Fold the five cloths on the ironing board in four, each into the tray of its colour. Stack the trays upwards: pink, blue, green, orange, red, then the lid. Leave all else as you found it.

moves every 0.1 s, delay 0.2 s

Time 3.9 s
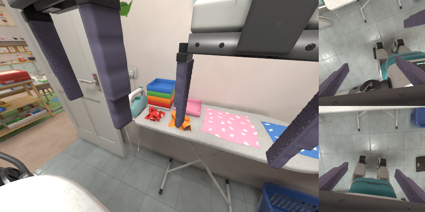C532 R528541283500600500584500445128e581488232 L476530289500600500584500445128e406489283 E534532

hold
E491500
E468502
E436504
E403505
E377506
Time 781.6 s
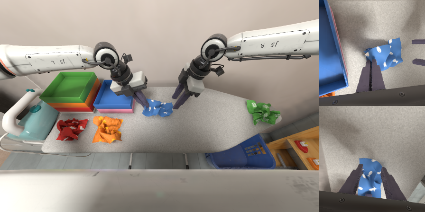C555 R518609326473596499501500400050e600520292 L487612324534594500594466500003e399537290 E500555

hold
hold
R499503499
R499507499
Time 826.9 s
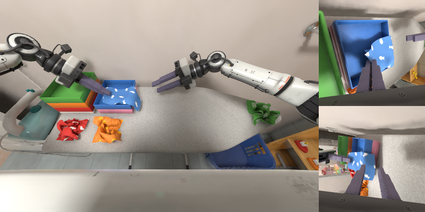C555 R496599341413550499550587500035e607559288 L444600331564577500577436500003e374543261 E500555

hold
hold
hold
hold
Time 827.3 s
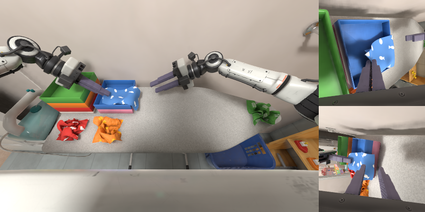C555 R496599341413550500550587500035e607559288 L443600331564577500577436501003e374543261 E500555

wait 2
R499501500500500501504
R496502500500500503500 L497499500
R492504501500500505508 L494499500
R490505501500500506500 L492499500500500499500
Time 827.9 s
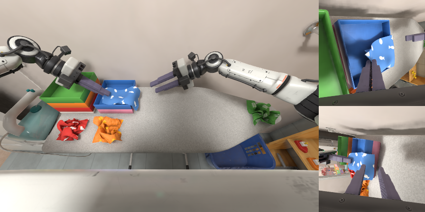C555 R495599341413548500548587500035e606560288 L443600331564577500577436501003e373543261 E500555

R489506501500500507512 L492499500
R489507500500500508500 L491499500500500499500
R489506501501500508503 L491499500
R490505501501500507500 L492499500
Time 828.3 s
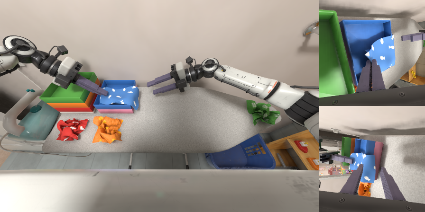C555 R491601341409541499541591500047e603567287 L440599331565576500576435500003e373543260 E500555

R491505501500500506500 L493499500500500499500
L496499500
R499501500500501501500
hold
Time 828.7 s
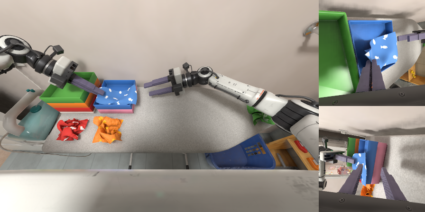C555 R487604342405531499531595500050e600573286 L437599331566575500575434500003e372543259 E500555

R500500500500500500500
hold
hold
R500500500
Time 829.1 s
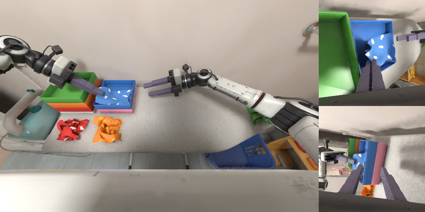C555 R487603342405531500531595500050e600573286 L437599331566575500575434500003e372543259 E500555

hold
R500498500500500498500 L500502500501500502500
R500495500500500495500 L499504500501500504500e500494502
R500492501500500492497 L499506500500500506500e502495505
R500491501500500491500 L500507500500500508500
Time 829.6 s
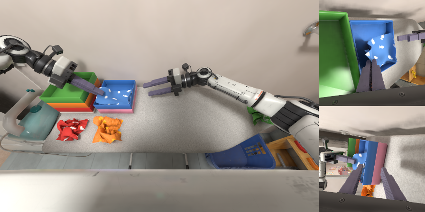C555 R487602342407536500536593500050e601571287 L436600331563578501578437500003e372542259 E500555

R499491501500500490500 L501508500500500509500
R498491501500499489500 L501507500500500509500
R497491501500499489500 L501507501500500509500
R497491501500500489500 L502507501500500509500
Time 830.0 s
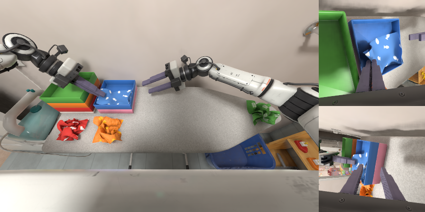C555 R486598342412548500548588500047e600560292 L437603331553585501585447500003e373541261 E500555

R497492501500500488497 L503506500500500508500
R496492501500500487500 L504504500500500505500
R494493502500500487500 L506504501500500503500
R494494503500500488500 L506504501500500503500
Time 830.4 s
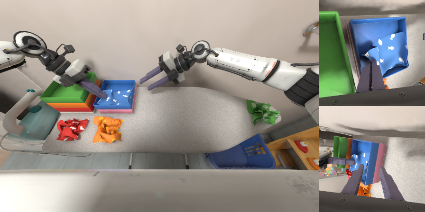C555 R485595343422563500563578500044e596549297 L438605332544590501590456500003e375540264 E500555

R493494503500500489497 L507503500500500503500
R492494502500500489500 L508502500500500503500
R492495501500500489500 L508502500500500503500
R492497502500500490500 L507502501500500502500
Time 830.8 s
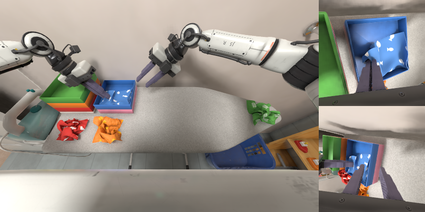C555 R481592344436577500577564500041e587539301 L442607332539592500592461500003e377540267 E500555

R494498502500500493500 L506502501500500502500
hold
R500500500
hold
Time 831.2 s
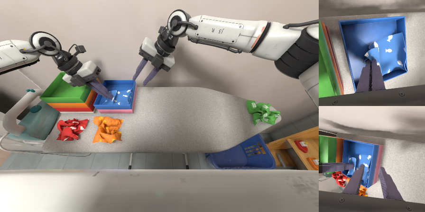C555 R479591344443582499582557500041e580534302 L444607332537593500593463500003e378539269 E500555

hold
hold
R506498499 L496486500
R513495497 L492471500
R519494496 L493463500e498487496
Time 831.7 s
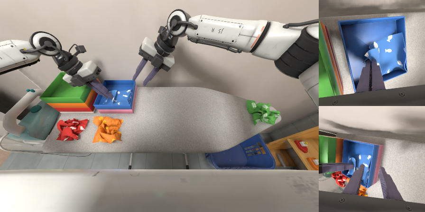C555 R479591344443582499582557500041e581534302 L443607332537593500593463500003e378539268 E500555

R522495496 L495463500e499486497
R526496497 L498462500e502485501
R530496496 L501460500500501502500
R537497494 L506456499500501504500
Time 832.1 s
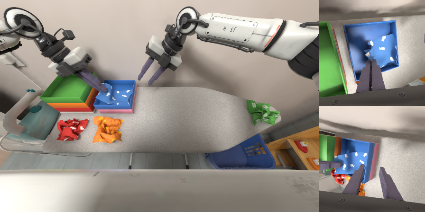C555 R488589343442582500582558500041e590533299 L440591332537593501593463500003e377533267 E500555

R544498493 L511455498499500505500
R548499493 L516459498499500506500
R549499493e534500478 L520465497500500506500
R550501494e533502476 L527473497500500506500
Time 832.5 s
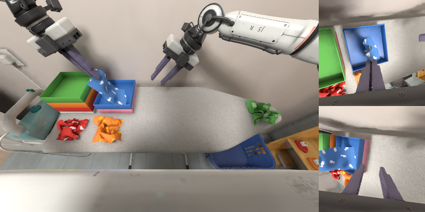C555 R508587340442582500582558500041e605534292 L445569332531595500595469500003e382525272 E500555

R549504495e530505476 L534479496500500507500
R549509495e527504475 L543484496500500507500
R548511496 L549488496500500506500e536481523
R543510497 L551492496500500506500e539481522
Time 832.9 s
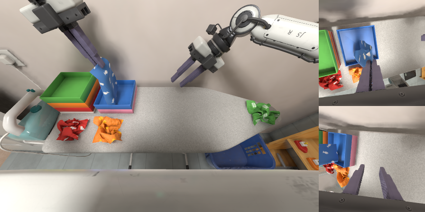C555 R530589338442582500582558500041e619535281 L459559330521598500598479500003e393516281 E500555

R538509497 L551495495501500505500e541482520
R534511497 L550501495500500504500e540488517
R531509498 L549503496500500503500
R527509499 L549506496500500503500
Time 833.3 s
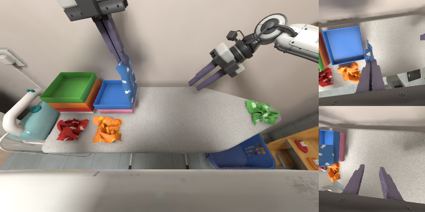C555 R547593336442581500581558500041e626537273 L482557328512599500599488500003e411508290 E500555

R525509499 L548508495501500503500
R522509499 L546510496501500503500
R519508499 L543511496500500503500
R515508499 L539512496500500502500
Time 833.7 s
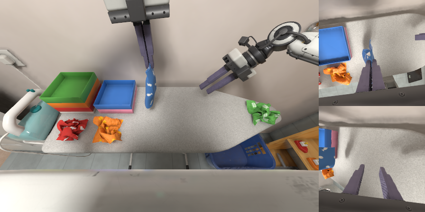C555 R558597336442582500582558500041e629539268 L503561326507600500600493500003e430507296 E500555

R512507499 L536513497500500501500e535501502
R508506500 L532518497
R507506500 L528522497501500499500
R505505500 L525526498501500497500
